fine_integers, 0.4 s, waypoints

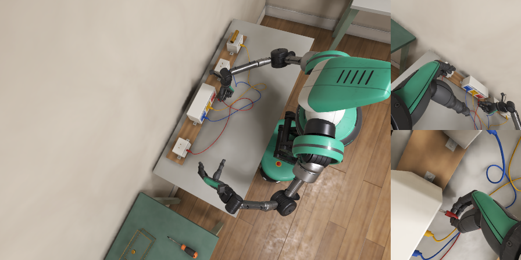R 565 -94 57, 21 71 -67, -25 -63 -74, 7, tips 15 37 123, 23 60 125, 6 59 124, -10 43 56, -22 42 51. L 478 362 360, 21 -91 -36, -92 -31 25, 96, tips 15 12 123, 21 -106 124, 4 -106 125, -13 -107 122, -28 -104 102. Base. Camera 309 477 1402, 26 -23 -94, -95 -26 -20
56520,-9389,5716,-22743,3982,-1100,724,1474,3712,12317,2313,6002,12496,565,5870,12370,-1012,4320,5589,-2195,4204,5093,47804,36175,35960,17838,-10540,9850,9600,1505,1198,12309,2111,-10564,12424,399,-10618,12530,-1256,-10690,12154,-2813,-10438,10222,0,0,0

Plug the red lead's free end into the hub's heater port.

57194,-9556,5737,-22742,3983,-1106,0,1672,4957,11894,2198,5233,12248,545,5388,12169,-1023,4347,5570,-2158,4204,5092,47802,36178,35961,17837,-10541,9853,9600,1503,1195,12310,2112,-10562,12425,399,-10616,12531,-1257,-10692,12153,-2814,-10436,10223,-6,-1,-1
